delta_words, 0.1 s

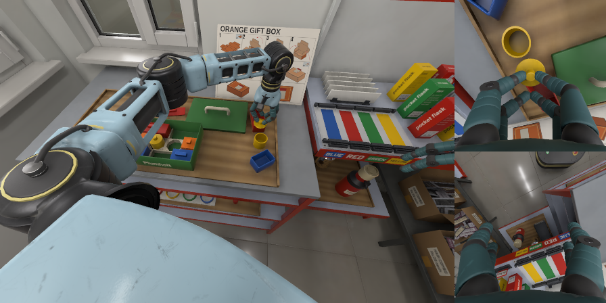R 481 345 168, 0 100 0, -84 0 54, 112, tips 19 -66 131, 19 66 131, -19 66 131, -19 -66 131. L 134 461 470, 0 100 1, -89 -1 45, 10, tips 18 14 131, 19 -13 131, -19 -7 129, -19 7 129. Base. Head 33 56. Camera 553, 0 83 56, 100 0 0

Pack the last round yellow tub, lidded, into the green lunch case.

R right 0 L down 1 near 6 close 10t500493498i500510496m500502499r500498499 E499500
